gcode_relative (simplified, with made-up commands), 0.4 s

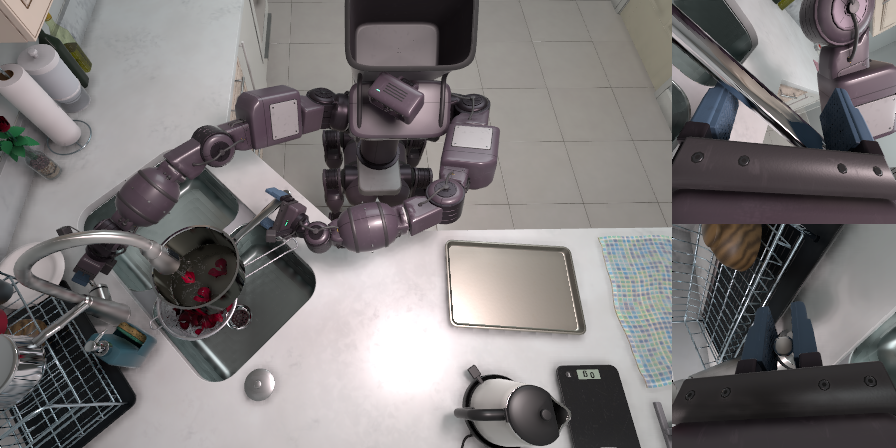R 727 -895 1027, 46 -66 -59, -82 -5 -58, 17. L 555 -390 1104, -59 -80 -7, -61 39 69, 78. Camera 1036 -215 2044, -41 1 -91, 2 100 1

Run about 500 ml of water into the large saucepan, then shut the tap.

T1 G91 G1 X3.3 Y1.5 Z3.8 A-4.3 B8.5 C-0.4 S13.0
T2 G91 G1 X0.0 Y0.0 Z0.0 A0.0 B0.0 C0.0 S74.0
